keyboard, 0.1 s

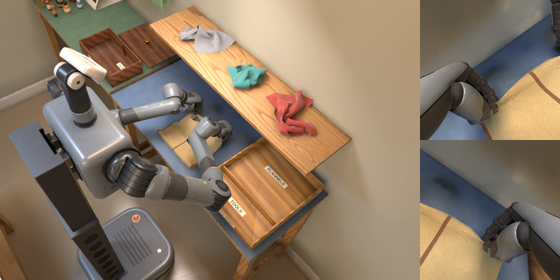R 117 1379 983, 0 100 10, 79 -6 61, 0, tips 17 43 122, 24 56 125, 6 55 123, -13 50 121. L 3 1380 1118, 10 99 -3, -79 6 -62, 0, tips 17 -39 122, 24 -54 125, 6 -51 123, -13 -48 121. Base. Camera 2259, 4 82 57, 100 -5 0

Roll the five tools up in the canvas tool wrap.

R> d3 w3 L> d3 w3
